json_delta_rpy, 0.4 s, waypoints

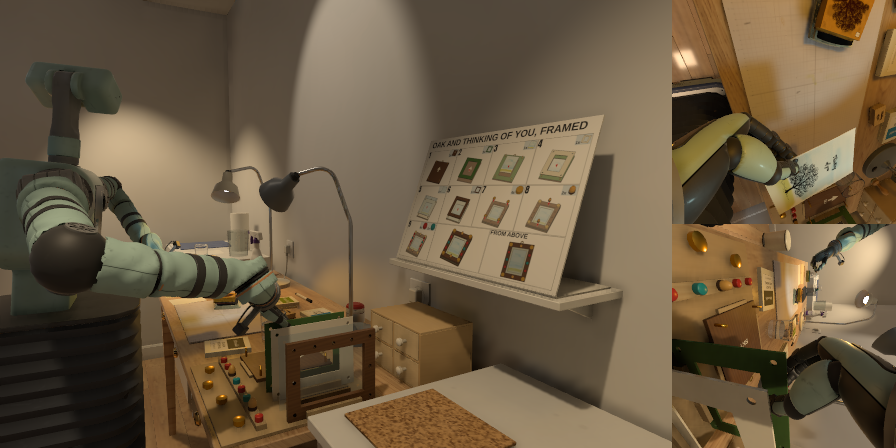R 464 -313 147, 66 11 -74, -10 99 6, 23, tips 13 22 105, 18 57 105, 3 57 105. L 322 246 143, 66 -75 -8, 5 -6 100, 0, tips 12 -34 104, 17 -43 105, 4 -42 105. Base. Camera 198 -1168 445, 41 91 -9, 91 -41 -1

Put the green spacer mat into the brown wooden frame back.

{"right": {"position": {"x": 0.1, "y": 0.0, "z": 0.3}, "grip": 0.13, "thumb": {"thumb_x": 0.0, "thumb_y": 6.0, "thumb_z": 0.0}, "index": {"index_x": 0.0, "index_y": -6.0, "index_z": 0.0}, "middle": {"middle_x": 0.0, "middle_y": -5.0, "middle_z": 0.0}}, "left": {"position": {"x": 0.1, "y": 0.1, "z": 0.0}, "rotation": {"roll": -0.1, "pitch": 0.0, "yaw": 0.0}, "thumb": {"thumb_x": 1.0, "thumb_y": -10.0, "thumb_z": -4.0}, "index": {"index_x": -0.5, "index_y": 5.2, "index_z": -2.4}, "middle": {"middle_x": -0.1, "middle_y": 4.4, "middle_z": -2.4}}, "base": {"forward": 0.0, "left": -0.3, "turn_left": 0.0}}
